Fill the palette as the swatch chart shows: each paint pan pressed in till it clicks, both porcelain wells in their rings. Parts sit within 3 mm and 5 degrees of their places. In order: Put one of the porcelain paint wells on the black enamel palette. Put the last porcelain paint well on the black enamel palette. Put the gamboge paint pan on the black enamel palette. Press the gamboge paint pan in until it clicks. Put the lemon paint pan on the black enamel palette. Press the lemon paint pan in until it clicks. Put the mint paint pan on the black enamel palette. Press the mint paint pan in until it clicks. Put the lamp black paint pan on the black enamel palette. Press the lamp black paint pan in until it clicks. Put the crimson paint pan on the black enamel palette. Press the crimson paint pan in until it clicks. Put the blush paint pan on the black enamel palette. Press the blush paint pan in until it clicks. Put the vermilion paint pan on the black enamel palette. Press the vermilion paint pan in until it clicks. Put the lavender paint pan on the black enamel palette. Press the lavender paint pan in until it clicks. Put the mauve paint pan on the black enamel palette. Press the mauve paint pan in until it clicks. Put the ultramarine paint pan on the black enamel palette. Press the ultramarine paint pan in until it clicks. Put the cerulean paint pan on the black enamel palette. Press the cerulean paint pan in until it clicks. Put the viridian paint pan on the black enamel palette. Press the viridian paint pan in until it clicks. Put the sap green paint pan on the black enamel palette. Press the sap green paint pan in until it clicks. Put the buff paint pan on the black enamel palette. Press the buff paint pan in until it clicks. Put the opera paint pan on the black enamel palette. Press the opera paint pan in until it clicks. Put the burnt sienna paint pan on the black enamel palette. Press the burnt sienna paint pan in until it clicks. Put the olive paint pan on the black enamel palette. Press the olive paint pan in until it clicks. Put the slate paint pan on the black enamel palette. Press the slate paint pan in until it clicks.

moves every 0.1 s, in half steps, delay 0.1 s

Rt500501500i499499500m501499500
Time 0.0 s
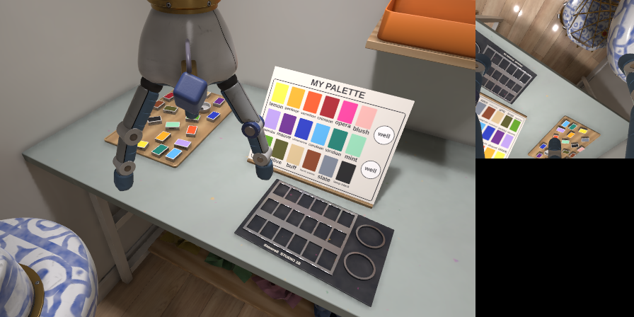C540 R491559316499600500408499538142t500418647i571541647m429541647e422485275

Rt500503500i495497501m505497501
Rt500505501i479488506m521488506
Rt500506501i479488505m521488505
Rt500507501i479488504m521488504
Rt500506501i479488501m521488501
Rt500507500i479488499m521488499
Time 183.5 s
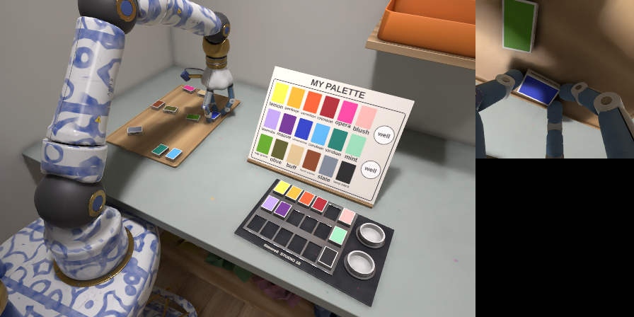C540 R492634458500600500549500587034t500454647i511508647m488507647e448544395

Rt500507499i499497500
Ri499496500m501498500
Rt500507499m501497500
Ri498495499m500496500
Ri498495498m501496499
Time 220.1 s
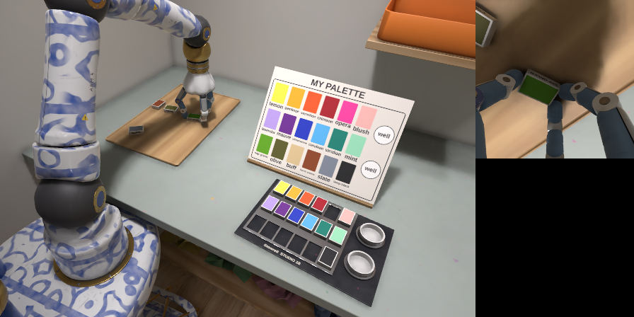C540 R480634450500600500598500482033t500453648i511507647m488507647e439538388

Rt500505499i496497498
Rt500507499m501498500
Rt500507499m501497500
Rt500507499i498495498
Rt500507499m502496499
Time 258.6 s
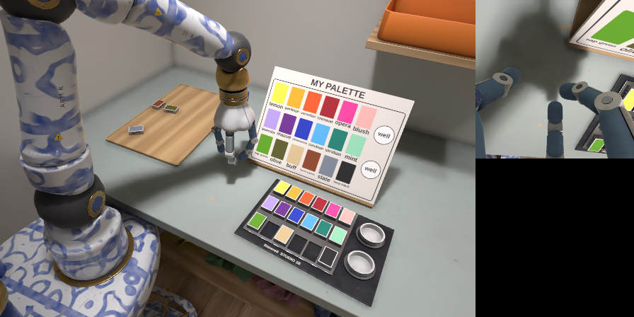C540 R503625396505600496573493432038t500449648i513507647m487508647e440527356

R432500582501442504500
R434500582501444502500
R433500584501442502500
R435498585501442502500
R435500585501444504500
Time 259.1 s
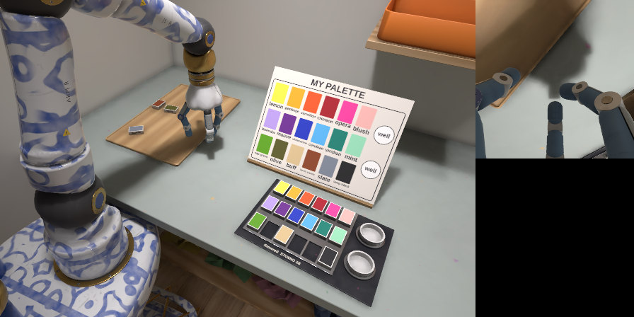C540 R484625420505600498599495484038t500449648i513507647m487508647e438528362

R435500585501444504500
R436500587501442502500
R438500590501442502500
R437500592501442502500
R437500592501442502500
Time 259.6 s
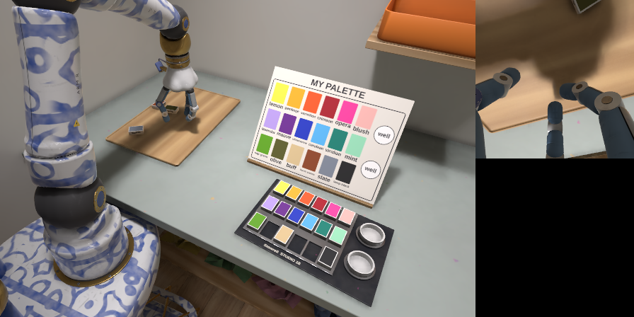C540 R468625441503600500595497531038t500449648i513507647m487508647e436530372

R437500594501442502500
R441504593499442502500
R448508585499444502500
R455512574499446502500
R467514555501454502500
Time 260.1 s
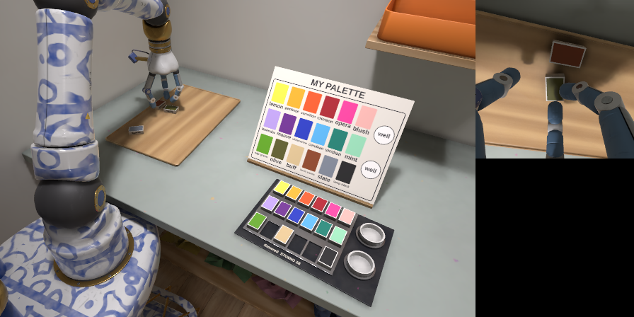C540 R452626465501600500566500575038t500449648i513507647m487508647e435538389

R481514534502466501500
R491508516502482501500
hold
hold
R502504501500498500500
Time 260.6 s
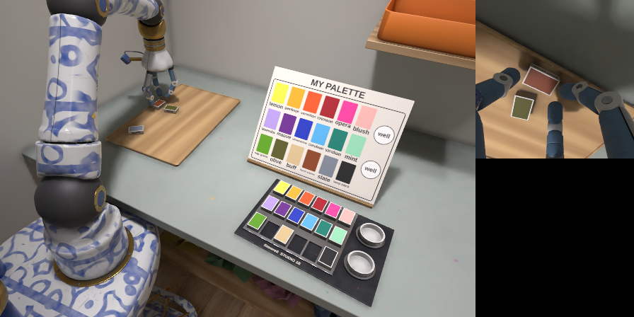C540 R447629473500600500545500589038t500449648i513507647m487508647e435543396

R503512505
R501520504
R500524500
R501518498
hold
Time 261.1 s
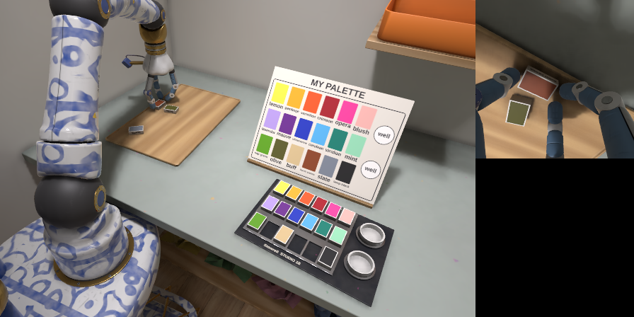C540 R448633474500600500544500590038t500449648i513507647m487508647e435544398

R500500500
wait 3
Rt500507500i498499500m502499500
Rt500506500
Rt500504499
Rt500502499i498498499m502498500
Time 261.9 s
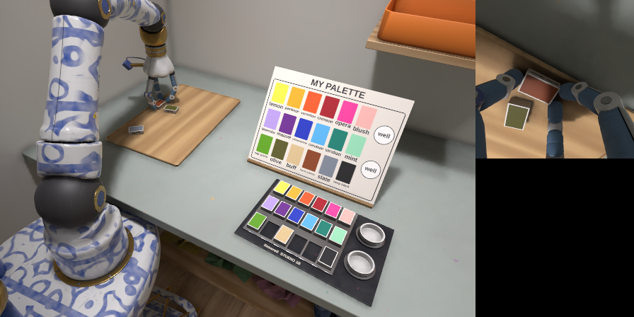C540 R448633474500600500544500590034t500453648i512507647m488508647e435544398

hold
Rt500503499i498497499m501497500
Rt500504499m502496499
Rt500505499i498497499m502496498
Rt500507499i498497499
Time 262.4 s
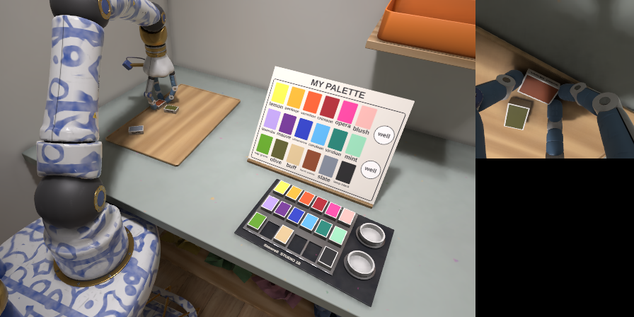C540 R448633474500600500544500590032t500453647i511506647m489506648e435544398

hold
hold
R500484500
R501470496
R511466484
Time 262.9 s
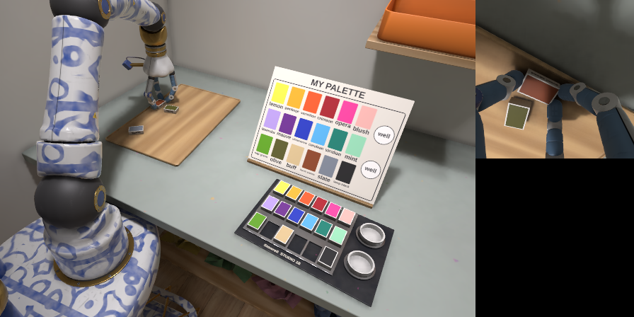C540 R448632474500600500544500590032t500454647i511506647m489506647e435544397

R524472470
R539478447500502500500
R550486429
R558492417500502500500
R564496411500504500500
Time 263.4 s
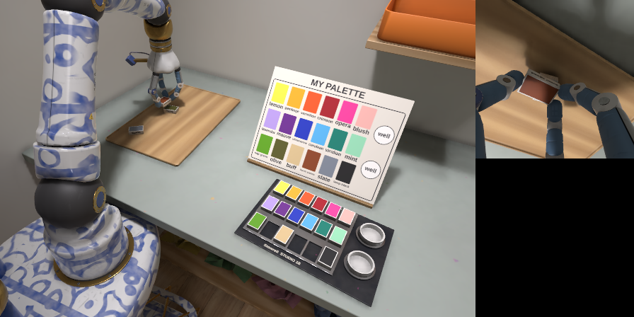C540 R456626461500600501545499590032t500454647i511506647m489506647e438536384

R567498407
R565498407498502499500
R565500409498502499500
R565500407498504499500
R565500409
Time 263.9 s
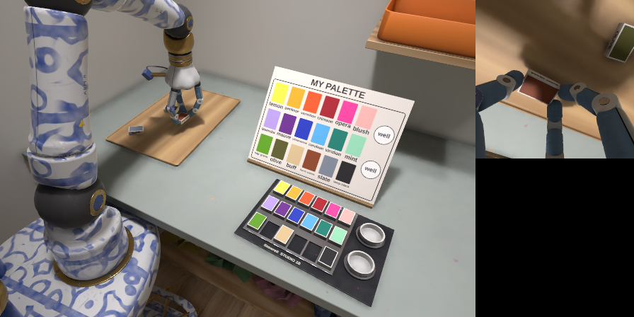C540 R472625440500600501547499588032t500454647i511506647m489506647e440530371

R565500409
R567500409498502499500
R567500409496504499500
R564498411
R565498409498502499500
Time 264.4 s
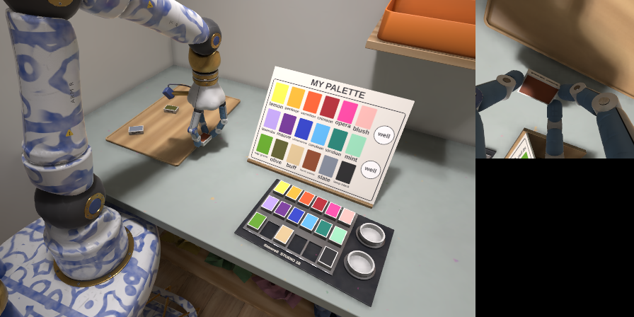C540 R491625413500600501549499587032t500454647i511506647m489506647e441527358

R565500409498504499500
R567500407
R567500407498502499500
R565500407498502499500
R564500411498504499500
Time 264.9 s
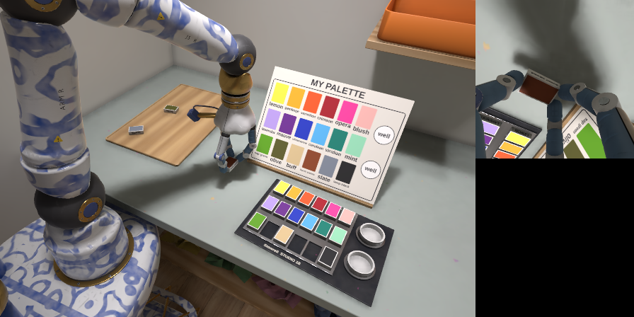C540 R507625389499600501551499586032t500454647i511506647m489506647e443527354

R565500409
R565500409
R567500407499502498500
R567500409499504498500
R565502409
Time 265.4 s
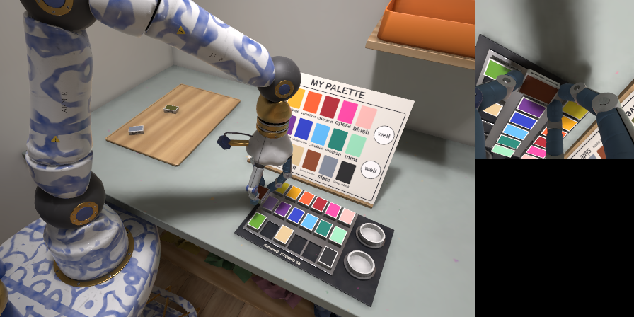C540 R523626367499600501553499585032t500454647i511506647m489506647e450528356

R559506415498502499500
R551510428498502499500
R539514447498502499500e540518512
R527514464
R513508483499502498500
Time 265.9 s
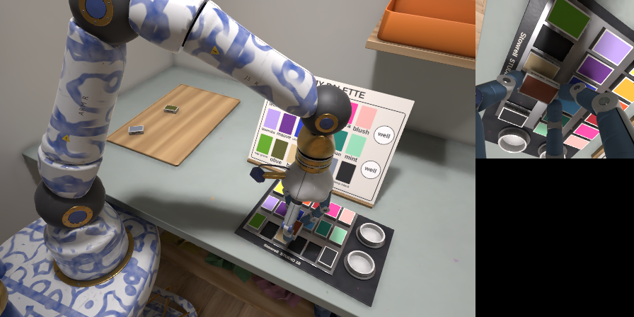C540 R537628347499600501554500584032t500454647i511506647m489506647e463533358

hold
hold
hold
R501506498504500501500
R501514496508500500500
